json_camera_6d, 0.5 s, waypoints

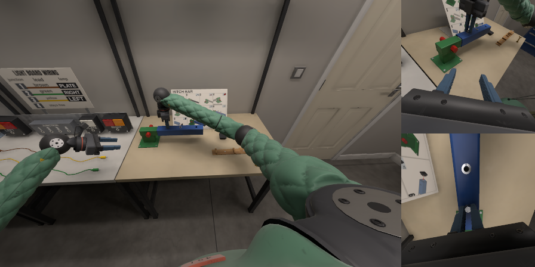R -215 -51 867, -1 74 67, 23 65 -72, 13. L -434 52 686, 67 5 74, 62 53 -59, 55. Camera 677, 1 -75 -66
{"right": {"position": [-0.215, -0.051, 0.867], "rotation": [0.972, -0.146, 0.183, 0.233, 0.655, -0.719], "gripper": 0.013}, "left": {"position": [-0.434, 0.052, 0.686], "rotation": [0.418, -0.849, -0.322, 0.617, 0.526, -0.585], "gripper": 0.055}}

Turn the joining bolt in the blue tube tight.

{"right": {"position": [-0.214, -0.052, 0.866], "rotation": [0.998, -0.033, 0.062, 0.069, 0.669, -0.740], "gripper": 0.028}, "left": {"position": [-0.433, 0.052, 0.686], "rotation": [0.418, -0.849, -0.322, 0.616, 0.526, -0.586], "gripper": 0.055}}
